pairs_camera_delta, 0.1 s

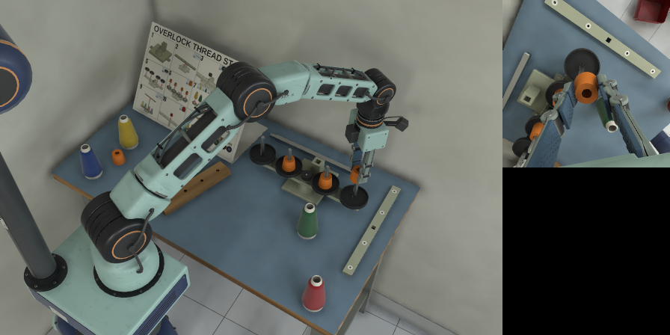R 281 7 1493, 0 66 75, 28 72 -64, 35. Base. Camera 2083, -1 -66 -75

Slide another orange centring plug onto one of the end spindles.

position x=+3 y=-3 z=+6 rotation rx=+0.6 ry=-0.3 rz=-1.0 grip=-5
